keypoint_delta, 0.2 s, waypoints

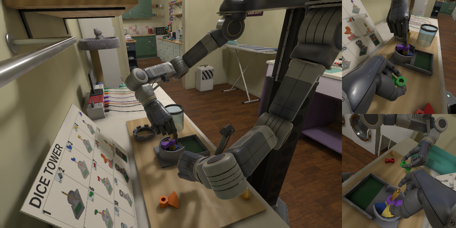R -17 379 580, 26 96 14, 47 0 -88, 35, tips 15 12 124, 15 81 126, 6 43 74, -10 41 66, -21 39 60. L 73 415 433, 34 77 54, 84 0 -54, 12, tips 15 -27 124, 16 -62 125, 7 -45 62, -10 -42 56, -22 -41 51. Base. Camera 502, -2 46 89, 100 4 0

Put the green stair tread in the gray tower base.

R489465513529495497508495479t500500500i500500500m500500500l500500500 L494455515487500510507500496t501486496i501513496m500500500r500500500l500500500 B500500500
